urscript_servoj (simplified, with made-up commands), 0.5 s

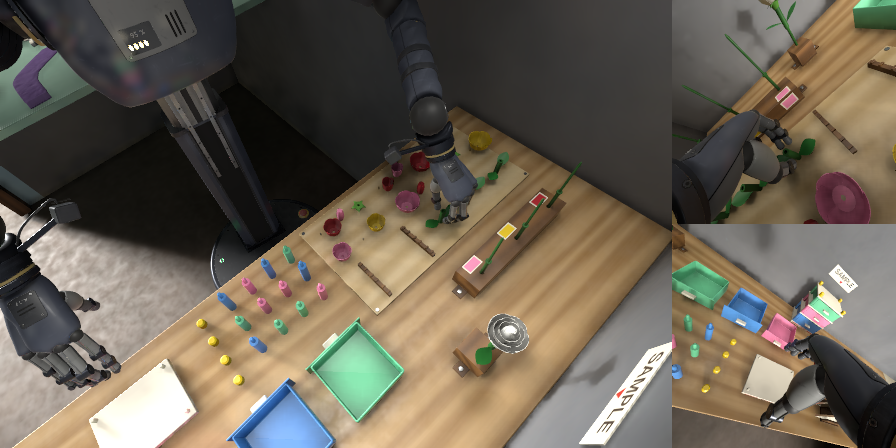R joints 43 82 -63 133 -141 59 -117, 430 -310 214, 0 0 -100, 100 0 0, 96, tips 15 -12 123, 21 106 124, 4 106 125, -13 107 122, -28 104 102. L joints 8 55 -32 100 29 -46 38, 494 353 44, 0 0 -100, -100 -1 0, 22, tips 15 -28 125, 23 -66 126, 6 -66 125, -10 -40 66, -21 -39 60. Torso joints 819. Base. Camera 772 -32 742, -48 21 -85, 54 84 -10
right: servoj([0.7507, 1.4304, -1.1070, 2.3186, -2.4677, 1.0280, -2.0364])
right: rq_move(0)
right: set_thumb([0.015, -0.012, 0.123])
right: set_index([0.021, 0.106, 0.124])
right: set_middle([0.004, 0.106, 0.125])
right: set_ring([-0.013, 0.107, 0.122])
right: set_little([-0.028, 0.104, 0.102])
left: servoj([0.1359, 0.9564, -0.5567, 1.7408, 0.5008, -0.8050, 0.6638])
left: rq_move(196)
left: set_thumb([0.015, -0.028, 0.125])
left: set_index([0.023, -0.066, 0.126])
left: set_middle([0.006, -0.066, 0.125])
left: set_ring([-0.010, -0.040, 0.066])
left: set_little([-0.021, -0.039, 0.060])
set_torso([0.819])
set_base([0.000, 0.000, 0.0000])

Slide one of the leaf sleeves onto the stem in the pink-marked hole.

left: rq_move(249)
left: set_thumb([0.015, -0.039, 0.125])
left: set_index([0.023, -0.054, 0.126])
left: set_middle([0.006, -0.056, 0.125])
left: set_ring([-0.010, -0.040, 0.067])
left: set_little([-0.021, -0.039, 0.059])
set_base([0.000, 0.000, -0.0002])
